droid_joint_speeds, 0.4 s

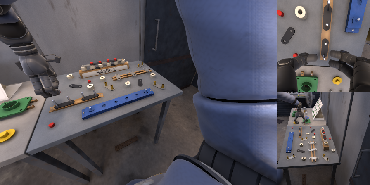R joints 146 0 -123 104 -43 47 17, 623 175 101, 0 0 -100, -100 -2 0, 31, tips 0 -28 158, 15 25 159, -15 25 159. Torso joints 408. Base. Camera 131 -38 384, 69 -33 -64, -43 -90 0

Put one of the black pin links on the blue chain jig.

[-0.06, -0.02, -0.02, 0.05, 0.04, -0.10, 0.05, 0.80, 0.000, 0.000, 0.000, 0.000, 0.000, 0.000, 0.000, 0.000, 0.000, 0.000, 0.000, 0.000, 0.000]
